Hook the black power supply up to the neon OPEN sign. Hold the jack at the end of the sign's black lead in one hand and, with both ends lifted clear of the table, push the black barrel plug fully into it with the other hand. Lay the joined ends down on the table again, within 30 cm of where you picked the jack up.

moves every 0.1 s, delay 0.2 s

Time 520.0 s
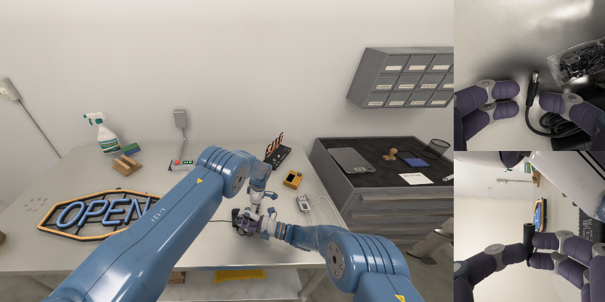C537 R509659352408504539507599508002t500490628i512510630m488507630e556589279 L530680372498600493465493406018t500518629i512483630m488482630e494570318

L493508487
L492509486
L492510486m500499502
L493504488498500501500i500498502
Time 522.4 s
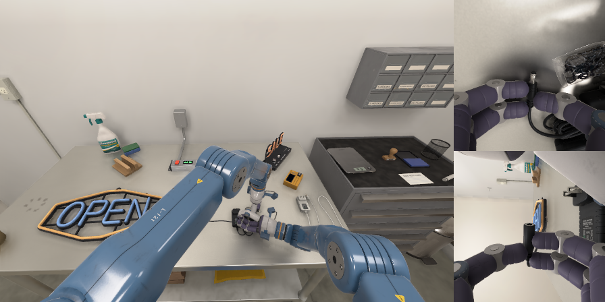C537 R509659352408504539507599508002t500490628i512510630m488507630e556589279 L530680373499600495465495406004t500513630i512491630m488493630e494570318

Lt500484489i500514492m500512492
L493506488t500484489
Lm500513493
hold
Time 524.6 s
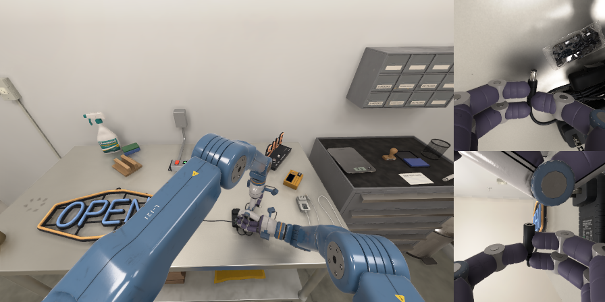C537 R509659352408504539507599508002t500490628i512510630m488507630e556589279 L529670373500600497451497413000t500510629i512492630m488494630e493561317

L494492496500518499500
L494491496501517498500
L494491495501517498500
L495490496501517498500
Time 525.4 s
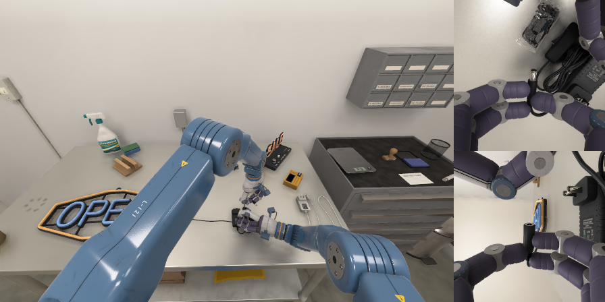C537 R509659352408504539507599508002t500490628i512510630m488507630e556589279 L526663373504600498414503448000t500510629i512492630m488494630e490551316

L494493498501518497500
L494496498501518497500
L494498498501517498500
L493499498501517498500
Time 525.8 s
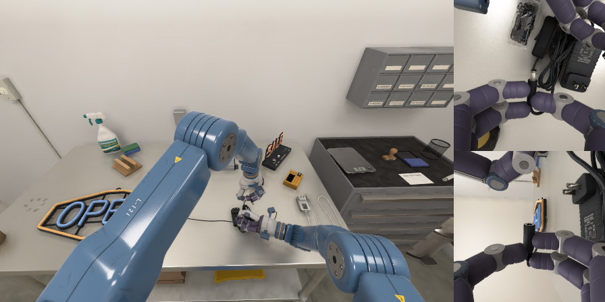C537 R509659352408504539507599508002t500490628i512510630m488507630e556589279 L524660373507600498404507472000t500510629i512492630m488494630e487548316

L493499498501517498500
L494499498501517498500
L493499498502518498500
L493499498502518498500
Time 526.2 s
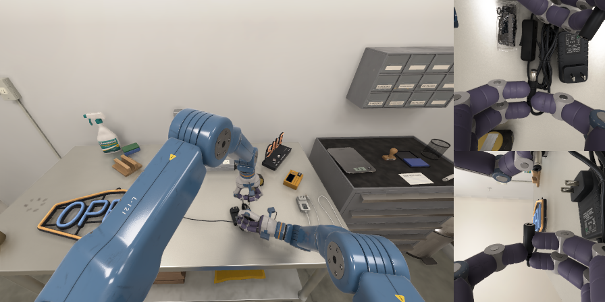C537 R509659352408504539507599508002t500490628i512510630m488507630e556589279 L522660373510599497401510497000t500510629i512492630m488494630e485546316

L493499498501517498500
L493498495501515498500
L493498492501513498500
L493498487501509499500
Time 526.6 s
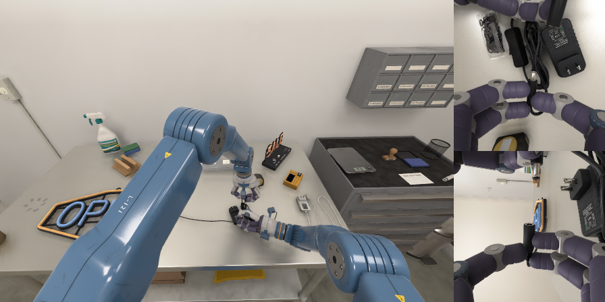C537 R509659352408504539507599508002t500490628i512510630m488507630e556589279 L519660373512599496403512522000t500510629i512492630m488494630e482546318

L493498483
L494498483500501500500
L495497486
Rt500516489i500485492
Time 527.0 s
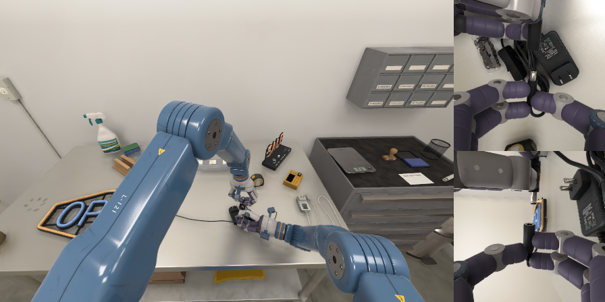C537 R509659352408504539507599508002t500490628i512510630m488507630e556589279 L517660368513599496406513532000t500510629i512492630m488494630e481542316

hold
hold
L500499496
L501498495
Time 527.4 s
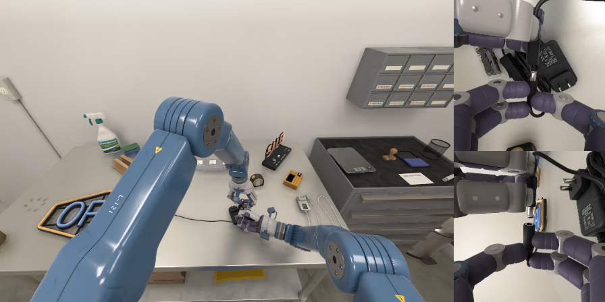C537 R509659352408504539507599508002t500490628i512510630m488507630e556589279 L516660366513599496406513533000t500510629i512492630m488494630e480540315

L500498495
L499498496
hold
hold
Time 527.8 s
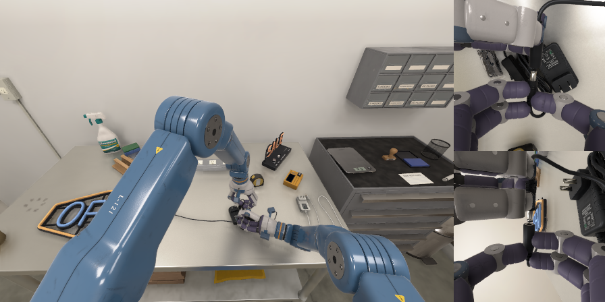C537 R509659352408504539507599508002t500490628i512510630m488507630e556589279 L516659365513599496406513533000t500510629i512492630m488494630e481540315

L499499498
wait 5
L499499497
hold
L498498496
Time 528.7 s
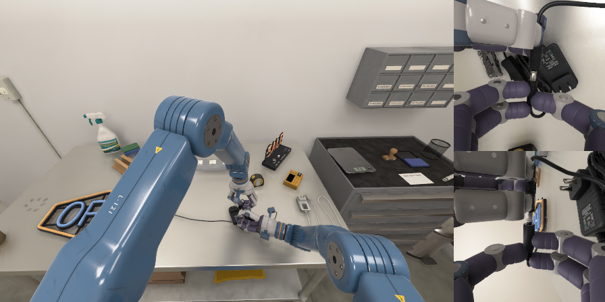C537 R509659352408504539507599508002t500490628i512510630m488507630e556589279 L516659365513599496406513533000t500510629i512492630m488494630e481539315

L498498496
L498499496
hold
hold
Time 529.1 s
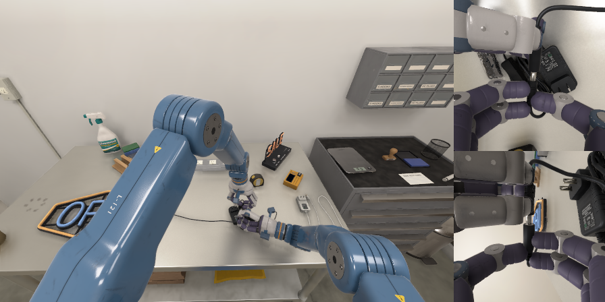C537 R509659352408504539507599508002t500490628i512510630m488507630e556589279 L516659364513599496406513533000t500510629i512492630m488494630e481539314

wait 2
L499499497
L499499495
L498499494
L498499493
L498499493
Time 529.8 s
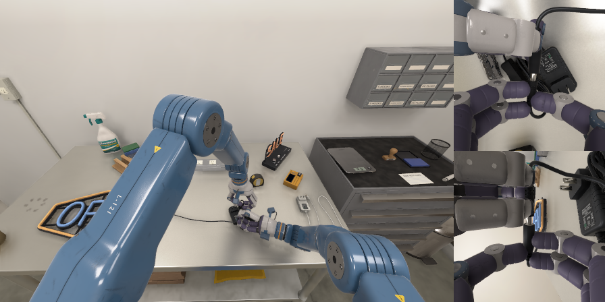C537 R509659352408504539507599508002t500490628i512510630m488507631e556589279 L515659363513599496406513533000t500510629i512493630m488494630e481539314

L497499492
L497499491
L497499491
L497500490t500482487i500515491m500514491
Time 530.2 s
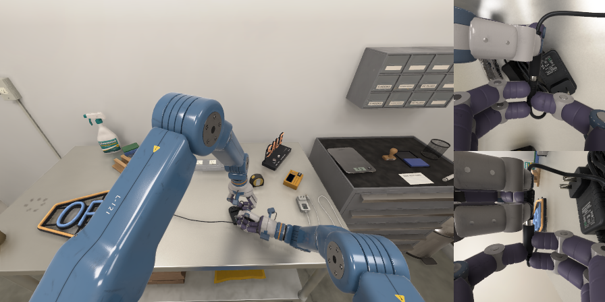C537 R509659351408504539507599507002t500489629i512510630m488507631e556589279 L515659362513599496406513533000t500510629i512493630m488494630e480538314

L496500490
L496501490
hold
L497500492
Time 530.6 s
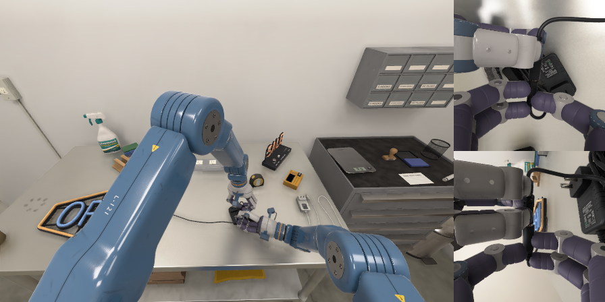C537 R508659351408504539507599508002t500489629i512510630m488507631e556588279 L515659361513599497406514533000t500510630i512493631m488494630e480537313

hold
hold
L498501494
L499501496
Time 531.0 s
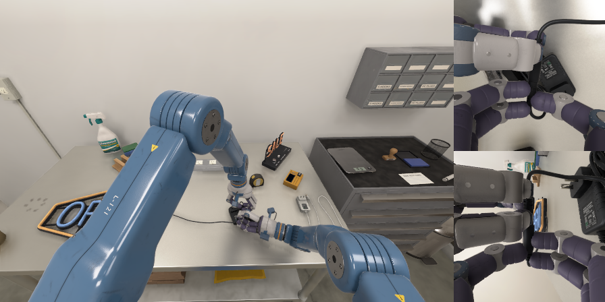C537 R508659351408504539507599508002t500489629i512510630m488507631e556588279 L515659361513599497406514533000t500510630i512493631m488494630e480536313

L499501498
L499500499
hold
hold
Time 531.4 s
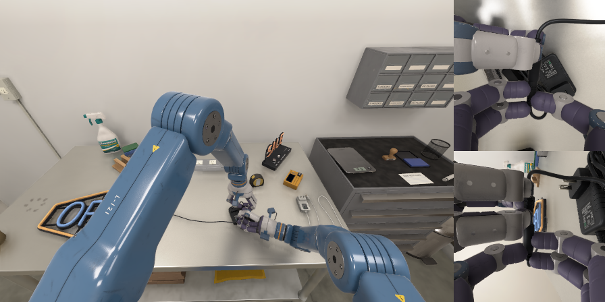C537 R509659351408504539507599508002t500489629i512510630m488507631e556589279 L515659361513599496406513532000t500510630i512493631m488494630e480537313

hold
L500500499
L500500500
L500499500
hold
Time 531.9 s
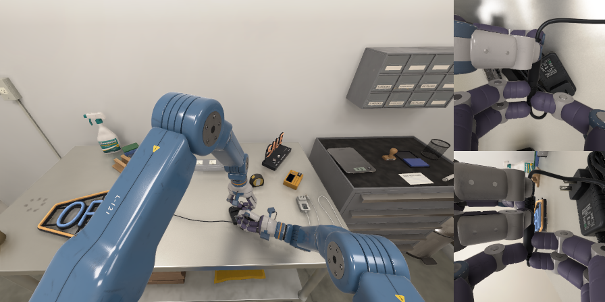C537 R509659352408504539507599508002t500490629i512510631m488507631e556589279 L515659362513599496406513532000t500510630i512493631m488494631e481538314

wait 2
Rt500510493i500492494m500492494 L499499498
Rt500497498i500504498m500506498
Rt500488502i500512500m500513500
Rt500485503i500513501m500515500
Rt500488503m500513501
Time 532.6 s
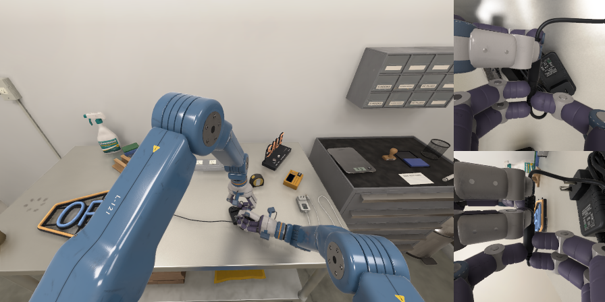C537 R509659352408504539507599508003t500489628i512511630m488508630e556589279 L515659362513599496406513532000t500510630i512493631m488494631e480538314

Rt500495500m500507500
R499497497i500501500m500502500 L499499498500501500500
R507495499501502500500t500501499 L493499504500505501500
R517493502501503499500 L488499510500509502500
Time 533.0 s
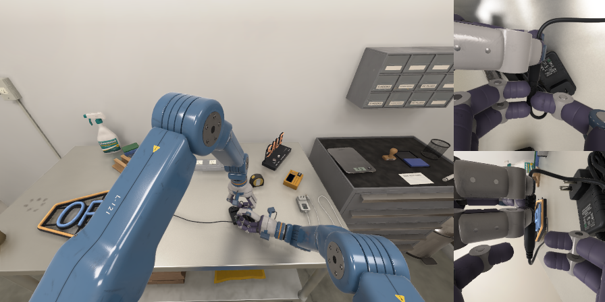C537 R509659352408504539507599508031t500475631i512523631m488523630e556589279 L515659362513599496406513533000t500510630i512493631m488494631e480538314

R526490506501505499500 L487500514500512503500
R533489507501506499500 L490501516500515504500
R536488507501506499500 L494501516499517504500
R537487506502506499500 L497500514500518504500
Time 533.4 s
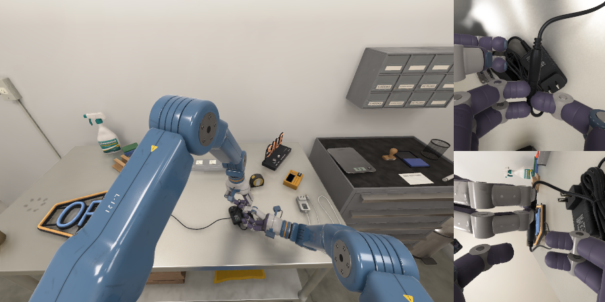C537 R516657354410504543509599508030t500476630i512523631m488523630e560587279 L511660366510599494410511543000t500510630i512493631m488494631e478540316

R536486505502506499500 L498501514500517505500
R535486504502507499500 L497501513500517505500
R535486503502507499500 L497501513500517504500
R535486503502506500500 L497501513500517504500
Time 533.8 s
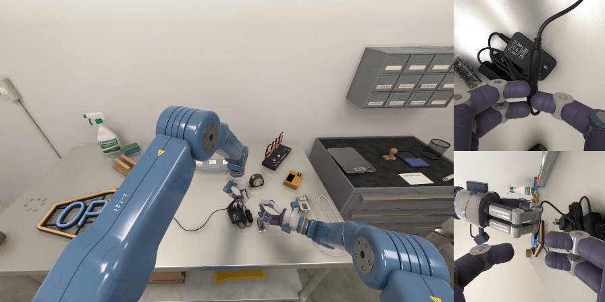C537 R532653358414505551511599509030t500476630i512523631m488523630e568583277 L510660373502600492424507564000t500510630i512493631m488494631e479547319

R536486502501506500500 L495503512500517505500
R533486501501506499500 L493505509499517505500
R527487500502506499500 L489506506499517504500
R520490499502504500500 L484509503499517504500
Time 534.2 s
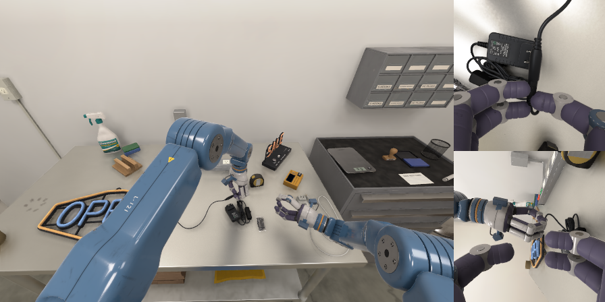C537 R549648361420505560513599510030t500476630i512523631m488523630e576580275 L509662380493599491442503581000t500510630i512493631m488494631e481554322

R510493498501502500500 L480511501498516505500
R502496497 L478512500498517505500
L478512499498516505500
L478513497498516505500
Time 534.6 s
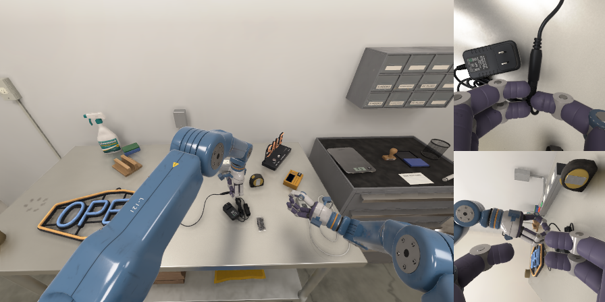C537 R558644362424504565515598511030t500476630i512523631m488523630e580578273 L504664385485599493464501593000t500510630i512493631m488494631e481561324

L479514495498514505500
L480516494497512504500
L483517493497509504500
L485515491498507503500
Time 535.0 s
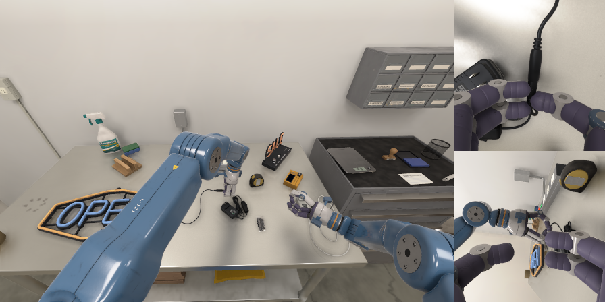C537 R559644362424504565515598511030t500476630i512523631m488523630e580577273 L497668389479598497486500599000t500510630i512493631m488494631e480564325

L488512488
L491507486497501502500
hold
L493505484
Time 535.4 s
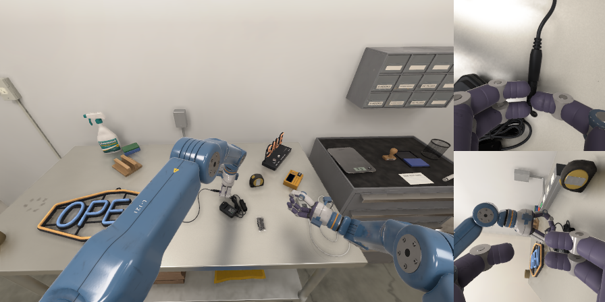C537 R558644362424504565515598511030t500476630i512523631m488523630e580577273 L494673392476597499497500600000t500510630i512493631m488494631e479568326

hold
hold
L492506482
hold
hold
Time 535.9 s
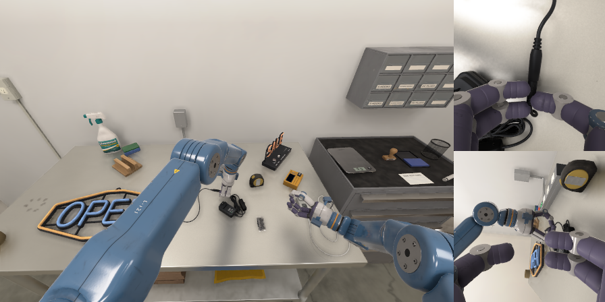C537 R558644362424504565515598511030t500476630i512523631m488523630e580577273 L494672392476597499497500600000t500510630i512493631m488494631e479569326

L493506484
hold
L492506484
L491507484
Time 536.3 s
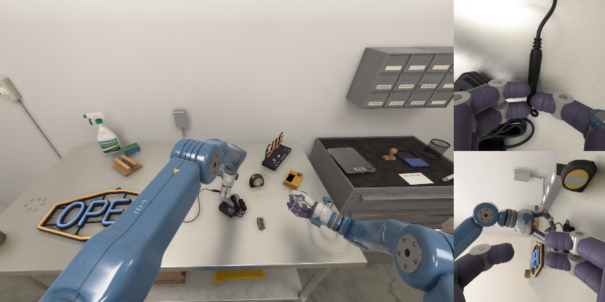C537 R558644362424504565515598511030t500476630i512523631m488523630e580577273 L494672392476597499497500600000t500510630i512493631m488494631e479569326

L487510488497500501500
L483513491496500500500
L482516490
L483518488496500501500
